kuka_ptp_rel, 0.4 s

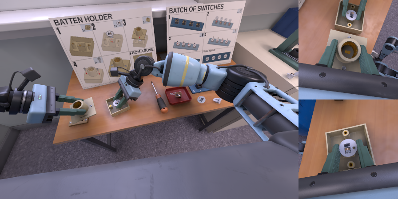R joints 108 15 -84 86 -73 59 -51, 480 104 29, -26 66 -71, 93 37 0, 33. L joints 130 80 -100 131 -74 46 -25, 436 222 97, 22 -64 -74, -93 -36 3, 43. Torso joints 268. Camera 224 -9 425, 54 -7 -84, -13 -99 0

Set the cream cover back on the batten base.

R: PTP_REL {A1 0.18, A2 0.04, A3 0.10, A4 0.17, A5 0.05, A6 0.10, A7 0.21}
R: GRIP(48.4)
L: PTP_REL {A1 0.02, A2 0.01, A3 0.01, A4 0.06, A5 -0.04, A6 0.01, A7 0.07}
L: GRIP(33.1)
